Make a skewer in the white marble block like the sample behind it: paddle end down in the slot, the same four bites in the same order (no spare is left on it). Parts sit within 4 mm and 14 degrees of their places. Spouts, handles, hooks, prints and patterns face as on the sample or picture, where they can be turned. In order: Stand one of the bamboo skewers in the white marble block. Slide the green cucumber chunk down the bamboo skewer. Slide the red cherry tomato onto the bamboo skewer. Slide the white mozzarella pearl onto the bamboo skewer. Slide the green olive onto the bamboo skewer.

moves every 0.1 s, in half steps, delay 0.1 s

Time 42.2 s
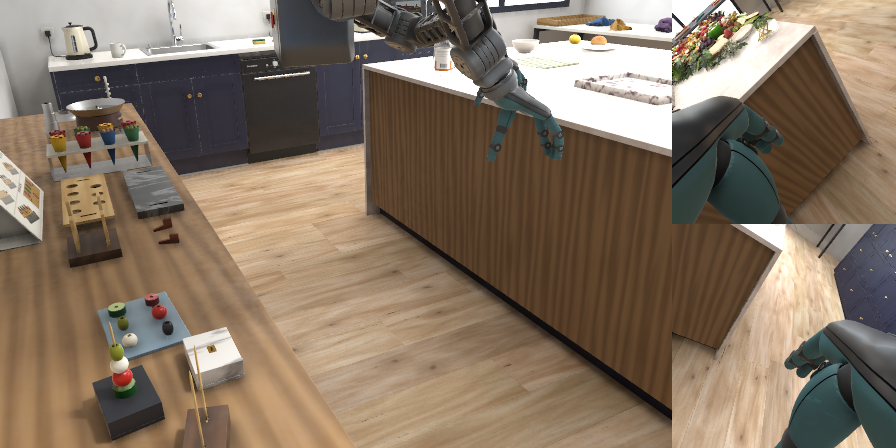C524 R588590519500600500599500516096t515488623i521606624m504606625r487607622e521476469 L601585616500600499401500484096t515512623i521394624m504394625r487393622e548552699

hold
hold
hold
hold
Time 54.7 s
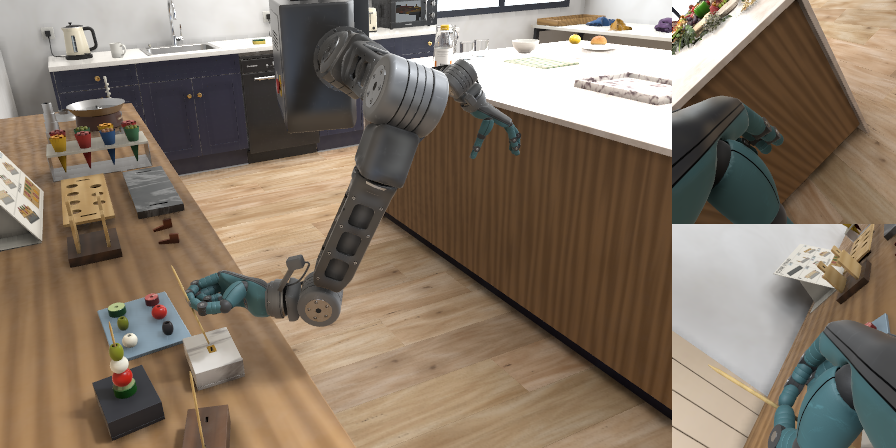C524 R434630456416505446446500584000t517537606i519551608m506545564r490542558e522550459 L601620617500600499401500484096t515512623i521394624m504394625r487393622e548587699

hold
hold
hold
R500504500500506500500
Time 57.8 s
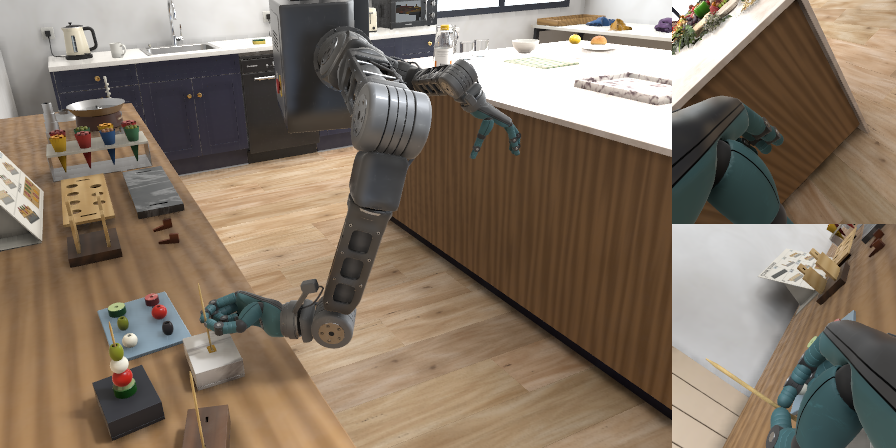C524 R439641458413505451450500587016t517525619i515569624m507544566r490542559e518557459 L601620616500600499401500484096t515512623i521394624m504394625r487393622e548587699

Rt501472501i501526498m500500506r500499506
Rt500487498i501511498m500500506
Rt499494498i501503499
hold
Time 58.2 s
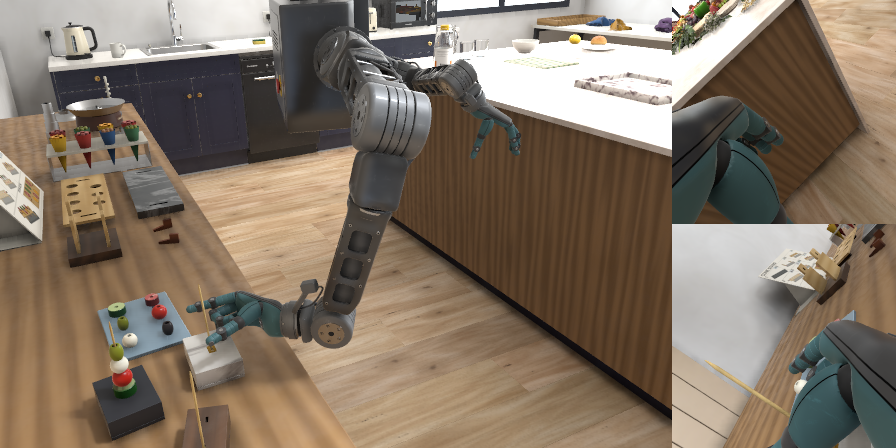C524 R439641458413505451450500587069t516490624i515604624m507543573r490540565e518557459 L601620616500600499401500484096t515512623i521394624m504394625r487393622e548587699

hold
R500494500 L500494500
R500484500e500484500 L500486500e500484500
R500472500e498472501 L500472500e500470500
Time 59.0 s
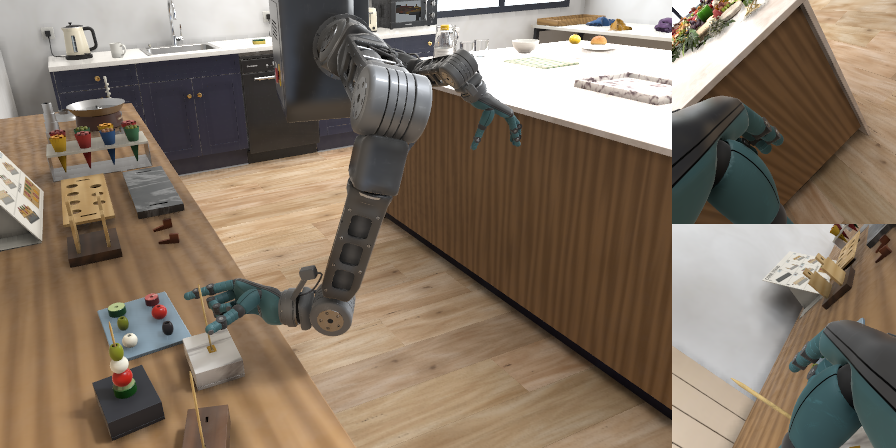C524 R439633458413505451450500587072t515487623i515605624m506544574r490541566e519547459 L601611616500600499401500484096t515512623i521394624m504394625r487393622e548577699

R500448500e503448501 L500448500e502452499
R500452500e500452500 L500454500e500454500
R500454500e500454500 L500454500e500454500
R502458499e498456501 L500456500e500454500
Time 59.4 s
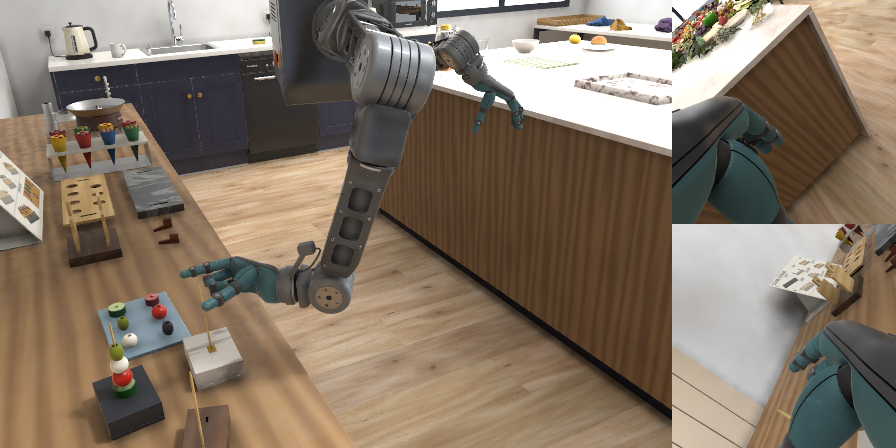C524 R439622458413505450450500587072t515487623i515605624m506544574r490541566e519537459 L601601616500600499401500484096t515512623i521394624m504394625r487393622e548567699

R500456500e500456500 L500456500e500454500
R500454500e500454500 L500454500e500454500
R500452500e500452500 L500454500e500454500
R500454500e500454500 L500452500e500454500
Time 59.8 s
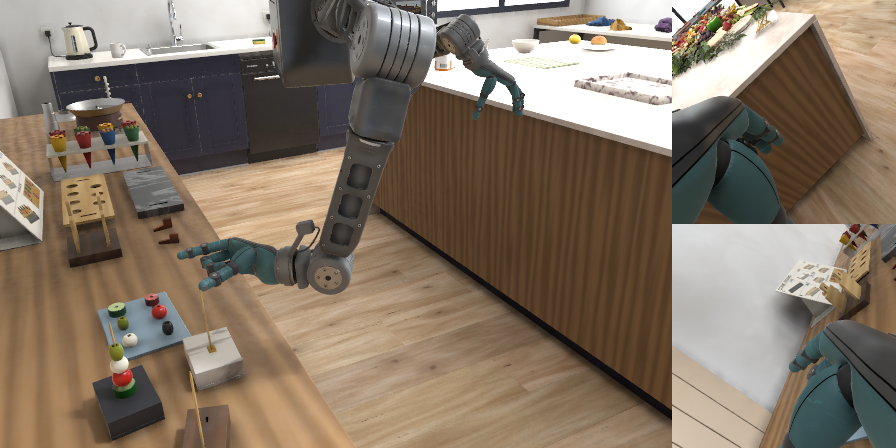C524 R439613458413505451450500587072t515487623i515605624m506544574r490541566e519528459 L601592616500600499401500484096t515512623i521394624m504394625r487393622e548558699

R500458500e500456500 L500458500e500456500
R500458500e500458500 L500458500e500456500
R500458500e500458500 L500458500e500456500
R500454500e500456500 L500454500e500456500
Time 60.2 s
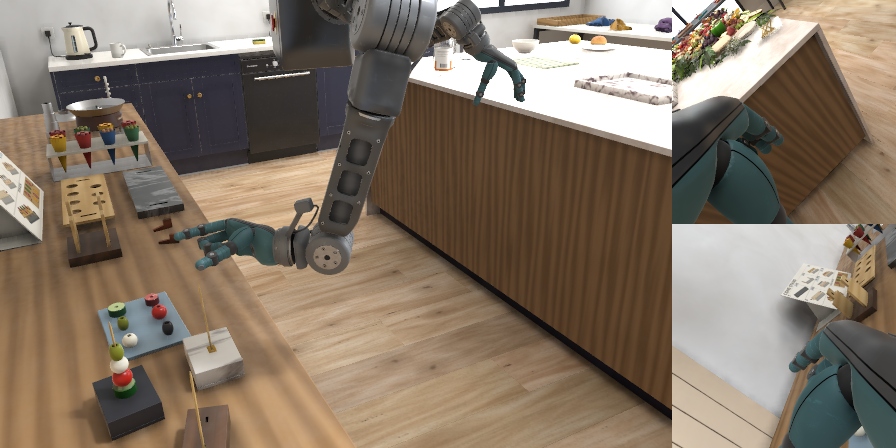C524 R439604458413505451450500587072t515487623i515605624m506544574r490541566e519519459 L601583616500600499401500484096t515512623i521394624m504394625r487393622e548549699

R500456500e500456500 L500456500e500456500
R500456500e500456500 L500456500e500456500
R500456500e500458500 L500458500e500456500
R500458500e497458499 L500458500e498458501
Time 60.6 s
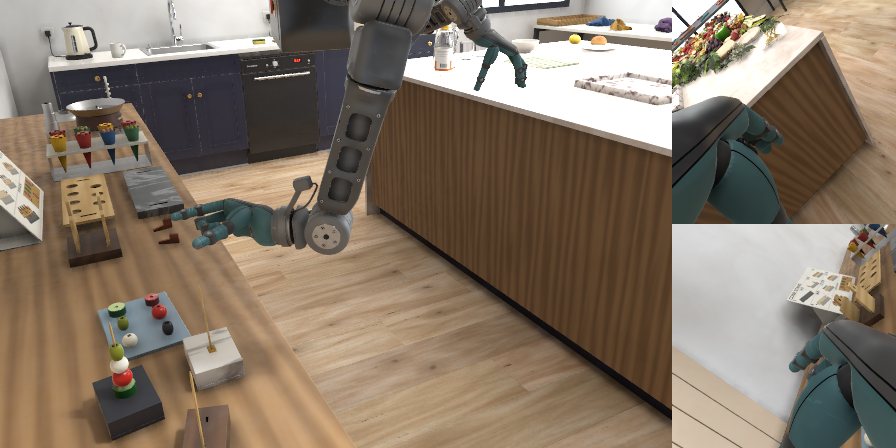C524 R439595458413505451450500587072t515487623i515605624m506544574r490541566e519510459 L601574616500600499401500484096t515512623i521394624m504394625r487393622e548540699

R500466500e493464500 L500466500e497458502
R500478500e493476500 L500476500e498468501
hold
hold
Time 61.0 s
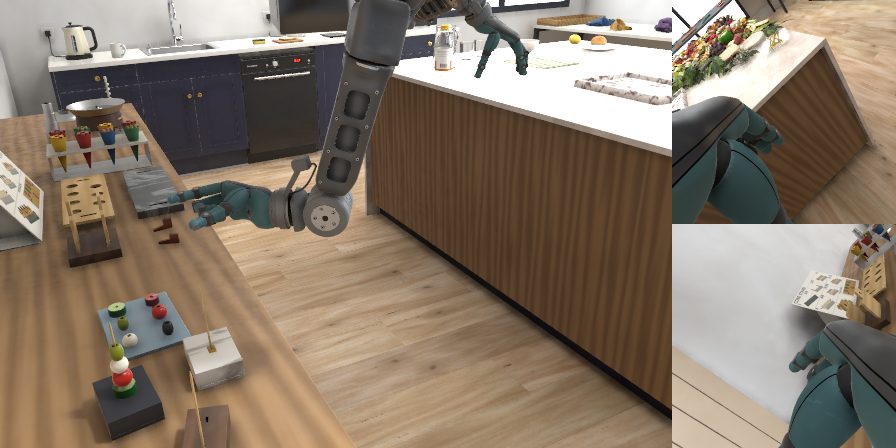C524 R439589458413505451451500587072t515487623i515605624m506544574r490541566e518505459 L601568616500600499401500484096t515512623i521394624m504394625r487393622e548534699

R500498500
hold
hold
L500498500
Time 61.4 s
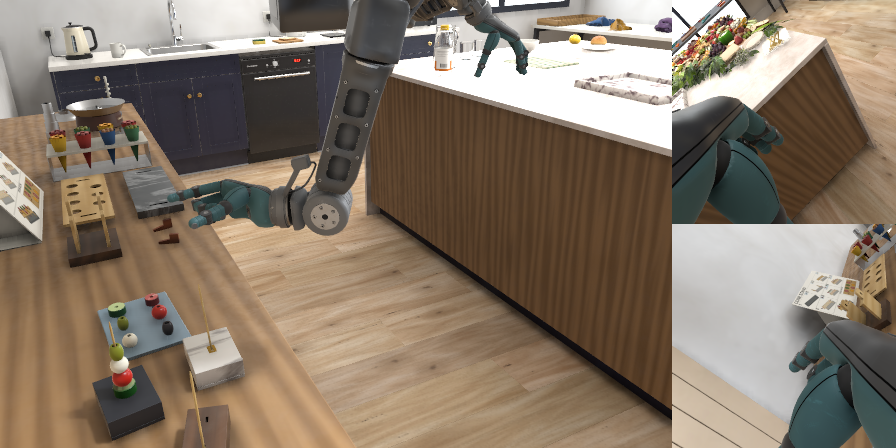C524 R439589458413505451450500587072t515487623i515605624m506544574r490541566e518505459 L601568616500600499401500484096t515512623i521394624m504394625r487393622e548534699

hold
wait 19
R495502508505504497500t500505501i500496501
R489506516509506492500t500518502i500483502
R484510524514510489500i500483501
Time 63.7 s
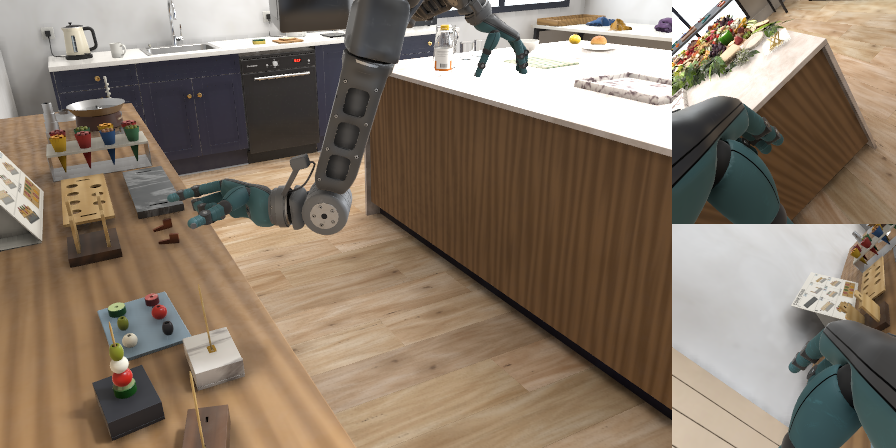C524 R438590459412509452452499588063t515493624i515600625m506544574r490541566e518504459 L601568616500600499401500484096t515512623i521394624m504394625r487393622e548534699

R481516530517512485500t500514500i500487500
R479522538520514483500t500511500i500489500
R475526545523514480500t500506500i500494500
R476532549525514476500t500507500i500494500
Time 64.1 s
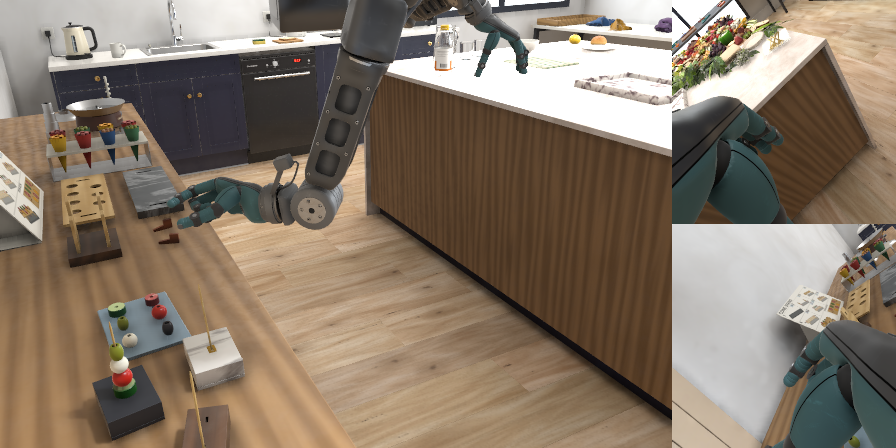C524 R434594467411524462459492591038t515510625i515582625m506544574r490541566e518505459 L601568616500600499401500484096t515512623i521394624m504394625r487393622e548534699

R476534549526514473500i500496500
R478536550525514471500
R480536549522514471500t500499500i500499500
R483538550521512469500t500504500i500495500m500500499
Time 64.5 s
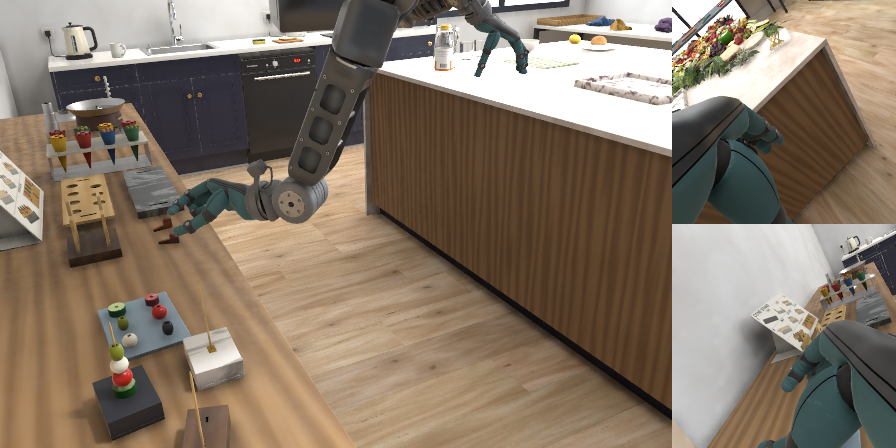C524 R430602477415547476465483592032t515514624i515579625m506544574r490541566e516506459 L601568616500600499401500484096t515512623i521394624m504394625r487393622e548534699

R483540550520510467500t500502500i500499500m499500500
R486542550519508465500t500505500i500495500
R486542548516508465500t500499500i500502500m500500501
R488542547514506464500t500499500
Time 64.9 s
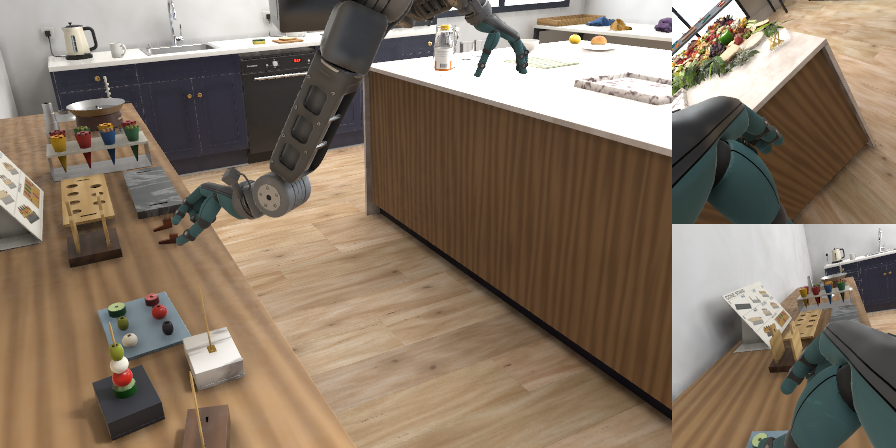C524 R427612487427567488466479592028t515517624i515576625m506544574r490541566e513508459 L601568616500600499401500484096t515512623i521394624m504394625r487393622e548534699

R487544545514504464500
R488546542511500463500
R488548539510498462500
R489550537506494459500
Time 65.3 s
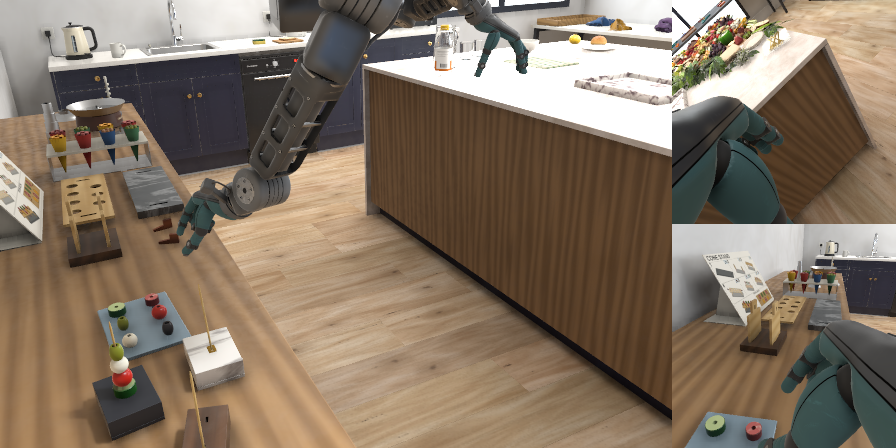C524 R426621496446584495462482591031t515515624i515578625m506544575r490541566e508512459 L601568616500600499401500484096t515512623i521394624m504394625r487393622e548534699

R489550532503492461500
R484550528499488463500
R481548523497484464500
R478546518494480466500
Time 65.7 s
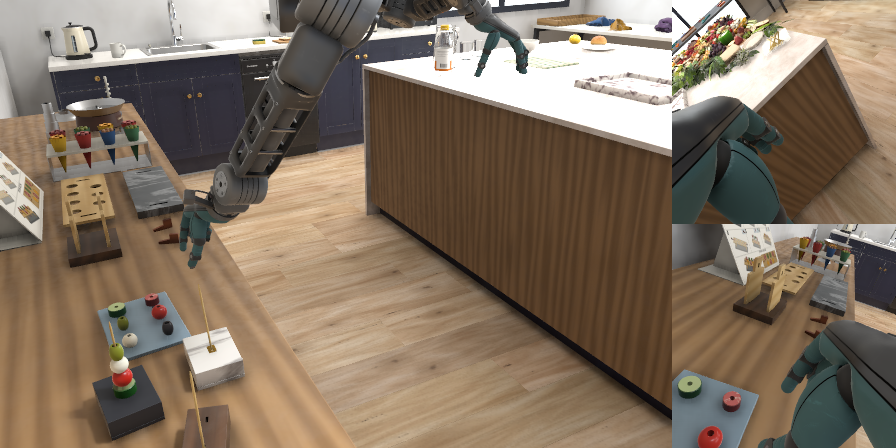C524 R423632501470595491451493587031t515515624i515578625m506544575r490541566e499516460 L601568616500600499401500484096t515512623i521394624m504394625r487393622e548534699

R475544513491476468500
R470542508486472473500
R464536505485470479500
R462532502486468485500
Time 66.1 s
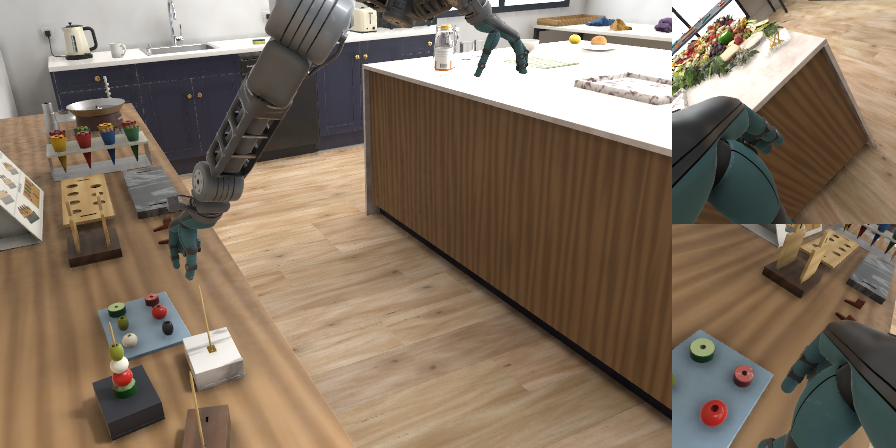C524 R418640503491597479436510577031t515515624i515578625m506544575r490541566e490523464 L601568616500600499401500484096t515512623i521394624m504394625r487393622e548534699

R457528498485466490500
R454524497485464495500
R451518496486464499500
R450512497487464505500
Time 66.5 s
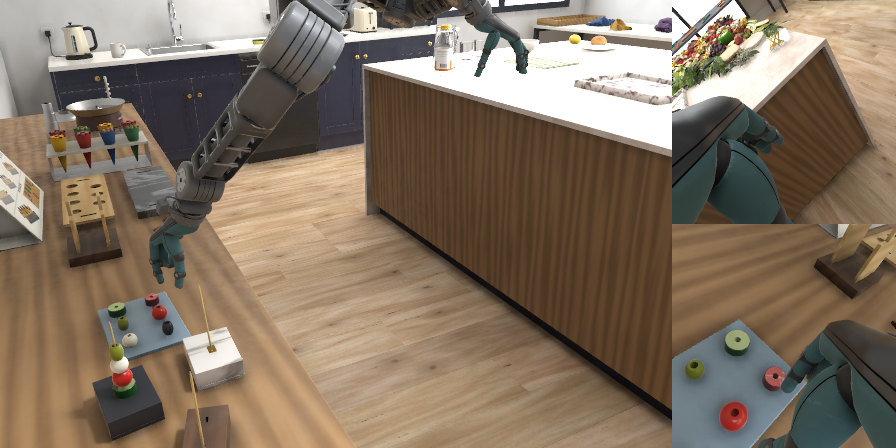C524 R410645502501595469421520558031t515515624i515578625m506544575r490541566e486534469 L601568616500600499401500484096t515512623i521394624m504394625r487393622e548534699

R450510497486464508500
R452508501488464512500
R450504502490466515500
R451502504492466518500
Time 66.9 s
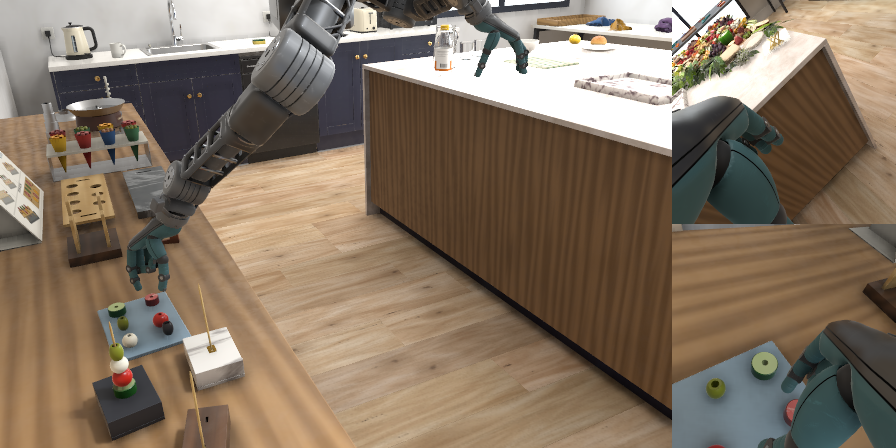C524 R399646502503593462408517535031t515515624i515578625m506544575r490541566e482543477 L601568616500600499401500484096t515512623i521394624m504394625r487393622e548534699

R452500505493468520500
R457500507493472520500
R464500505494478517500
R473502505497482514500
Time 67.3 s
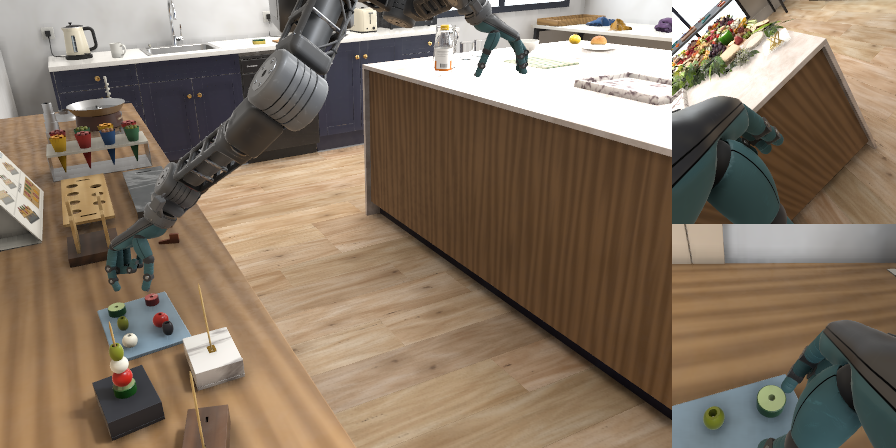C524 R390646503498591459401505515031t515515624i515578625m506544575r490541566e479551484 L601568616500600499401500484096t515512623i521394624m504394625r487393622e548534699

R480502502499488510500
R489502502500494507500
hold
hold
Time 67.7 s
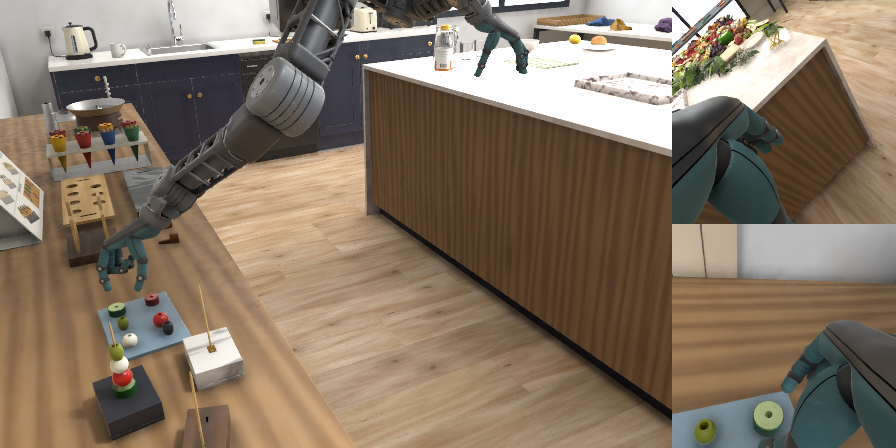C524 R388646503496591458400500510031t515515624i515578625m506544575r490541566e478553487 L601568616500600499401500484096t515512623i521394624m504394625r487393622e548534699

hold
R495506496
R489514493
R481526488
R477534488
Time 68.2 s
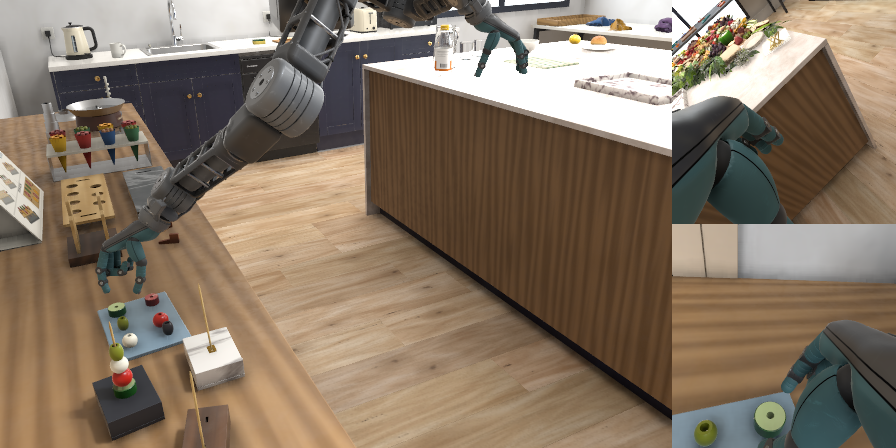C524 R386648502496591458400500510031t515515624i515578625m506544575r490541566e477554489 L601568616500600499401500484096t515512623i521394624m504394625r487393622e548534699

R485538490
R493536497t500505500i500495500
R500530500
R500520500t500505500i500495500
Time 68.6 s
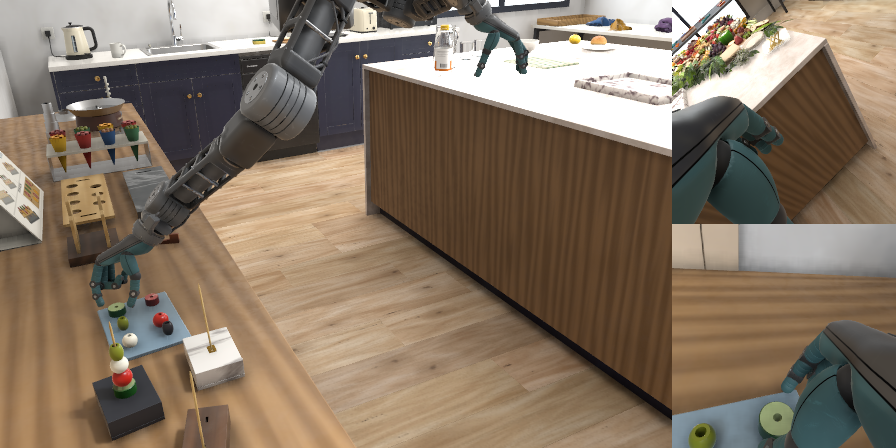C524 R383655501496591458400500510028t515517624i515576625m506544575r490541566e474557494 L601568616500600499401500484096t515512623i521394624m504394625r487393622e548534699

R500510500500498500500t500504500i500495500
Rt500504500i500495500
Rt500504500i500495500
Rt500505500i500495500
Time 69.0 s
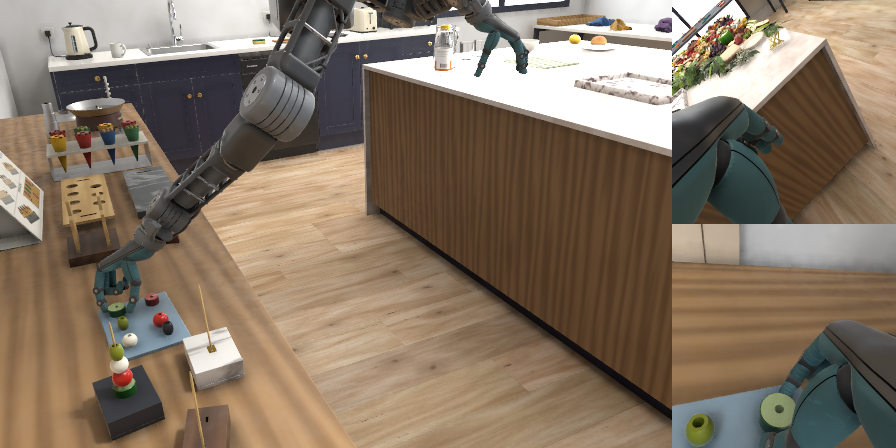C524 R383657501496591458400500509021t515521625i515570625m506544575r490541566e474557495 L601568616500600499401500484096t515512623i521394624m504394625r487393622e548534699

Rt500505500i500495500
Rt500505500i500495500
Rt499505499i500495499m500500499
R499494498t500511497i501491497m500500497r500500498
R499482498t500516496i502487496r500500497
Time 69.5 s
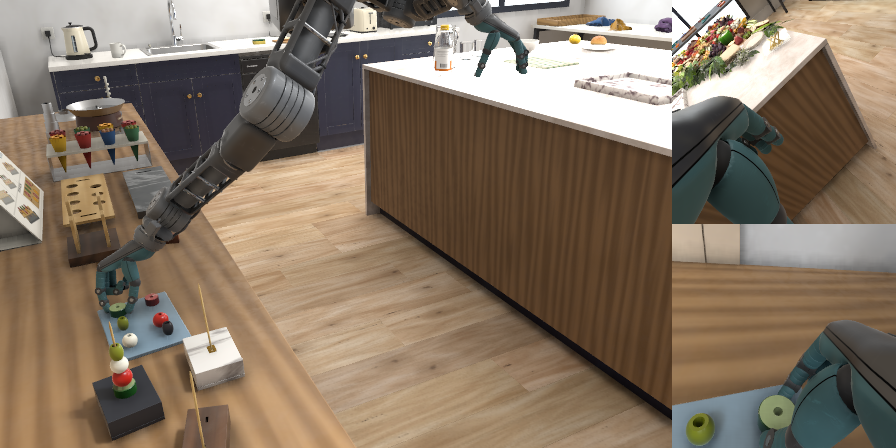C524 R383657501496591458400500509017t516523625i515566626m506544574r490541566e474557495 L601568616500600499401500484096t515512623i521394624m504394625r487393622e548534699

R499460498500498500500t501513497i502489497m500500497
R502436496500492500500t501507498i501493498m500500497r500500497
R513422487500482500500t501505499i501495499m500500497r500500497
R529418474500472500500i500495499m500500497
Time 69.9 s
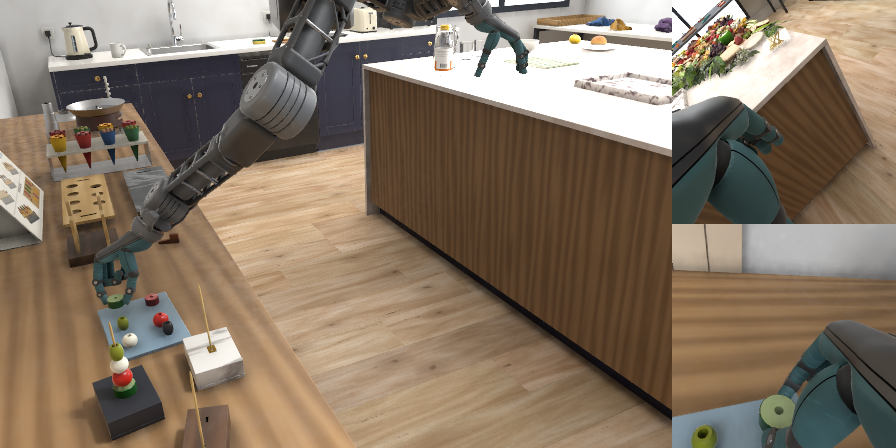C524 R384648500497591458400500506016t515524624i516566625m506544570r490541562e476553489 L601568616500600499401500484096t515512623i521394624m504394625r487393622e548534699

R547424461500468500500t500507499i500493498m500500497r500501497
R558432449500472500500t501509499i501491498m500500497
R570440442499474498500t501510498i501490497m500500497r500501497
R573444438499472498500t501512497i502489497m500500497
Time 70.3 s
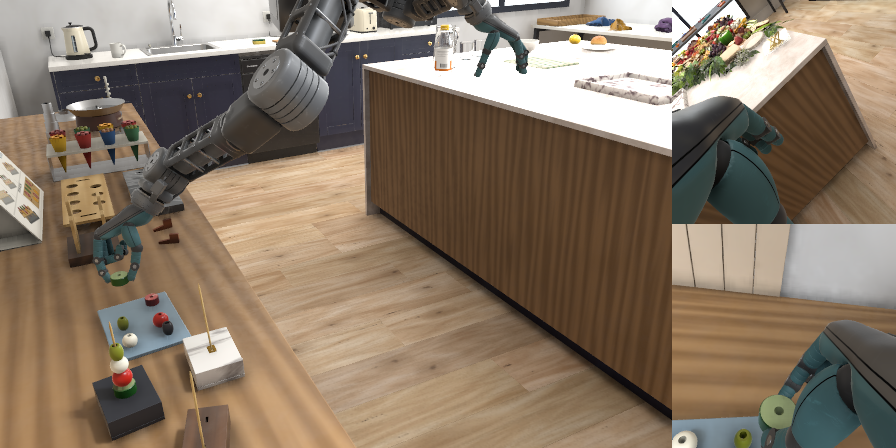C524 R394633492505591459401499486016t515524624i515566625m507544566r490542559e484546478 L601568616500600499401500484096t515512623i521394624m504394625r487393622e548534699

R574446440499470498500t501513497i502488497m500500497r500501498
R574448440500470500500t501514497i502487497m500501498
R573448438500470500500r500501499
R574448437499470498500t501513497i501487496
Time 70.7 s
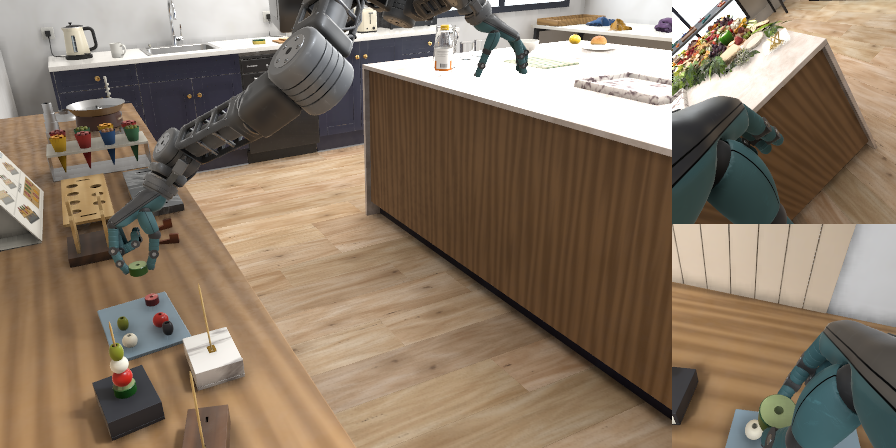C524 R409623480514591461406499466015t515525624i516566625m507545563r490543556e494537469 L601568616500600499401500484096t515512623i521394624m504394625r487393622e548534699

R573454438499470498500
R574464437499470498500
R572480441500472500500t501511498i502489497
R567492444500476500500t500506499i501494499
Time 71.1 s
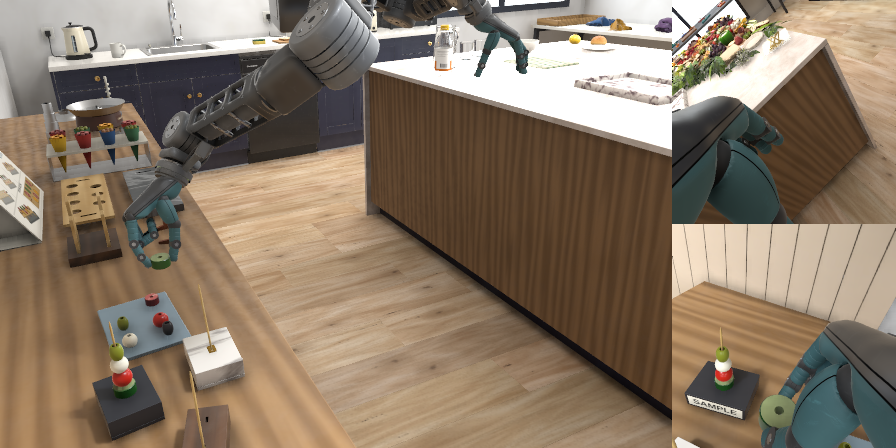C524 R425614468522591464415500447016t516525624i515566625m507545563r490543556e502526463 L601568616500600499401500484096t515512623i521394624m504394625r487393622e548534699

R553502457500480500500t500505499i501495499
R537504469499486498500m500500501r500500501
R522504482499492498500
Rm500500502
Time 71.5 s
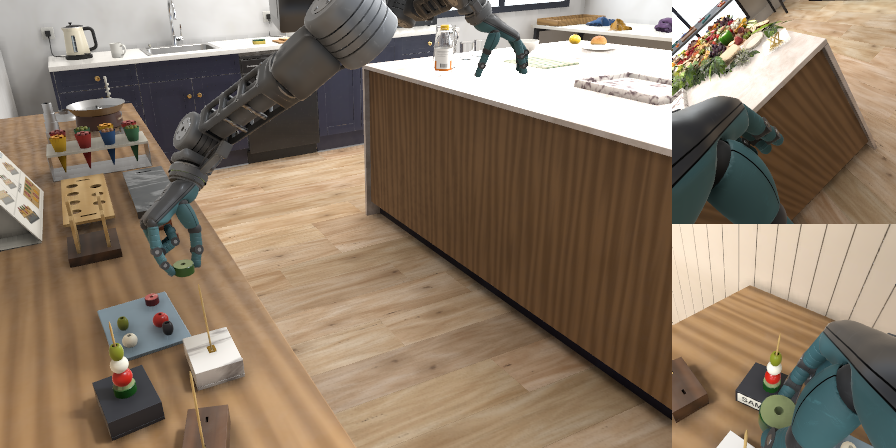C524 R435614460526591467422500437017t515524624i515566625m507545563r490543556e506522462 L601568616500600499401500484096t515512623i521394624m504394625r487393622e548534699

R501500497500498500500
hold
hold
R511504496
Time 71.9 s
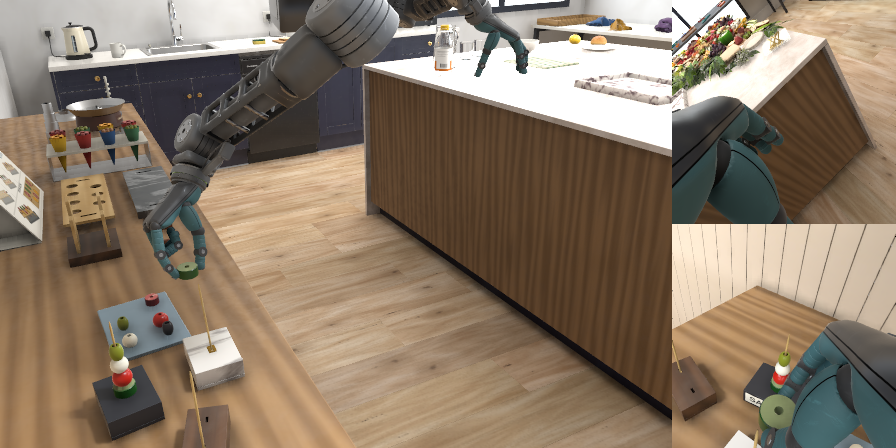C524 R435614459527591467423500436017t515524624i515567625m507545565r490543557e506522462 L601568616500600499401500484096t515512623i521394624m504394625r487393622e548534699

R520510490
R522514489
R515514494
R506514499
